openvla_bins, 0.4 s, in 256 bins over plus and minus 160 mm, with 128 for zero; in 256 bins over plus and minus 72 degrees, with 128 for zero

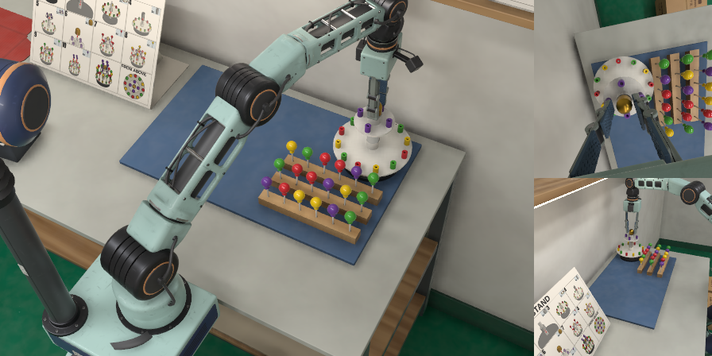R 248 -167 1667, 6 62 78, -42 73 -54, 38. Base. Camera 1421, -6 -62 -78

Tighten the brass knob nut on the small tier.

128 128 128 123 78 65 71 128 128 128
